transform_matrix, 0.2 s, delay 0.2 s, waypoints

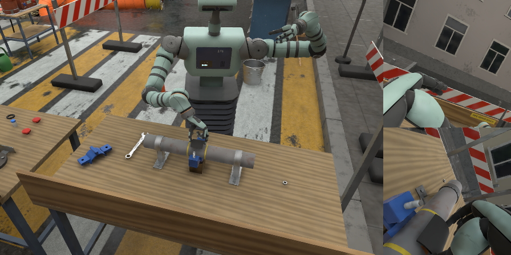R 599 -79 965, 37 -7 -92, 25 97 2, 34, tips 13 6 104, 12 70 105, 5 37 60. L 376 229 1350, 10 -95 -28, -99 -8 -10, 81, tips 13 10 103, 18 -89 104, 3 -89 105. Base. Camera 1523 -92 1760, -79 -1 -61, -2 100 0
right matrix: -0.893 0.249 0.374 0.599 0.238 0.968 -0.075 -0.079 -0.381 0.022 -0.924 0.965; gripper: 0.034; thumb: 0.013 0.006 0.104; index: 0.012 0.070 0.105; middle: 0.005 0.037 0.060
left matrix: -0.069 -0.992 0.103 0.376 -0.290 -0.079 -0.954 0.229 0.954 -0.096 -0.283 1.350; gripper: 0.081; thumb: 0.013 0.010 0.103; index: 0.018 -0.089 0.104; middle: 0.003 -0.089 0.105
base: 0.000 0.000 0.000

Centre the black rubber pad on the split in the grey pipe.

right matrix: -0.893 0.249 0.374 0.599 0.239 0.968 -0.075 -0.079 -0.381 0.022 -0.924 0.956; gripper: 0.019; thumb: 0.013 0.010 0.104; index: 0.013 0.066 0.105
left matrix: -0.071 -0.992 0.106 0.375 -0.292 -0.081 -0.953 0.228 0.954 -0.098 -0.284 1.350
base: 0.000 0.000 0.001
